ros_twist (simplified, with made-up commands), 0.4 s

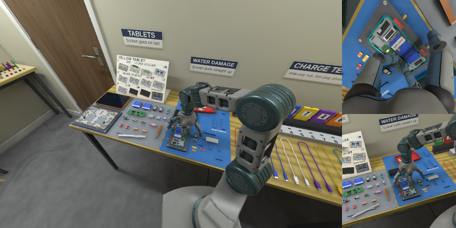R 460 69 37, 1 0 -100, 95 -32 1, 11, tips 0 -15 157, 98 0 155, 0 16 158, -98 0 156. Base. Camera 21 161 632, 70 -2 -72, -3 -100 0

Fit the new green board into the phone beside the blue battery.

twist: {linear: {x: 0.000, y: 0.000, z: 0.002}, angular: {x: 0.00, y: 0.00, z: 0.00}}
gripper: {position: 0.014}
thumb: {thumb_x: 0.000, thumb_y: -0.033, thumb_z: 0.012}
index: {index_x: 0.054, index_y: 0.000, index_z: -0.033}
middle: {middle_x: 0.000, middle_y: 0.044, middle_z: 0.021}
ring: {ring_x: -0.061, ring_y: 0.000, ring_z: -0.040}
cmd_vel: {linear: {x: 0.000, y: 0.000}, angular: {z: 0.000}}
